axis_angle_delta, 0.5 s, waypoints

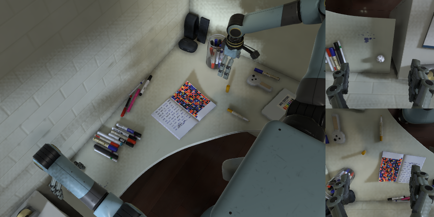R 374 -507 309, -1 -1 -100, -2 100 -1, 104. L 614 242 241, 0 0 -100, 0 100 0, 104. Camera 67 295 1314, 36 -40 -85, -81 -59 -6

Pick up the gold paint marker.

right position: -8.9 0.1 -18.4; rotation: -0.65 -0.72 -0.24 4.3
left position: 0.0 0.0 0.0
